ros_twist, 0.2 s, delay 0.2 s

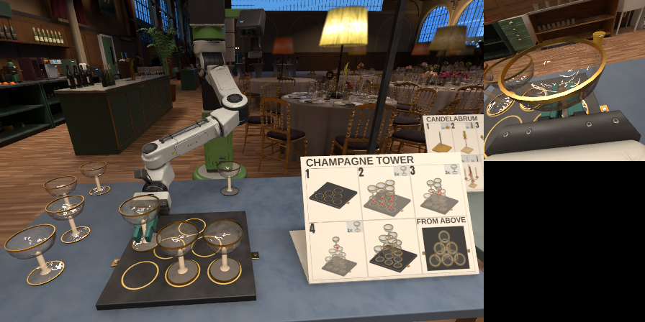R 1036 -144 89, 94 0 -34, 0 -100 1, 15. Base. Camera 1528 78 487, -92 5 -38, 6 100 -1

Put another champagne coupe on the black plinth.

twist: {linear: {x: 0.069, y: 0.001, z: -0.011}, angular: {x: 0.00, y: 0.00, z: 0.00}}
gripper: {position: 0.000}
cmd_vel: {linear: {x: 0.000, y: 0.000}, angular: {z: 0.00}}
